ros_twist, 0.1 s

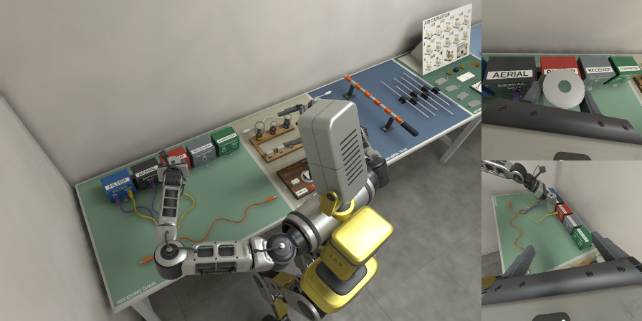R 375 -110 303, 59 66 -47, 81 -47 35, 110. L 609 248 141, 73 -38 -57, -45 -89 0, 57. Base. Camera -154 532 1156, 47 -39 -79, -63 -78 1

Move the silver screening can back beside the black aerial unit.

right_twist: {linear: {x: 0.000, y: 0.000, z: 0.000}, angular: {x: 0.00, y: 0.00, z: 0.00}}
right_gripper: {position: 0.110}
left_twist: {linear: {x: 0.021, y: 0.152, z: -0.107}, angular: {x: 0.04, y: 0.00, z: -0.11}}
left_gripper: {position: 0.055}
cmd_vel: {linear: {x: 0.000, y: 0.000}, angular: {z: 0.00}}
